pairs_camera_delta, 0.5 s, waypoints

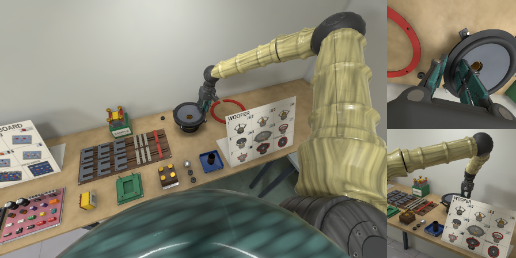R 57 -127 1005, -16 65 74, -92 17 -34, 28. Base. Head -19 52. Camera 847, 0 -62 -79

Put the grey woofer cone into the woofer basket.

position x=+0 y=+7 z=+9 rotation rx=+0.0 ry=-0.1 rz=+0.1 grip=-3 | base forward=+0 left=+0 turn_left=+0.0
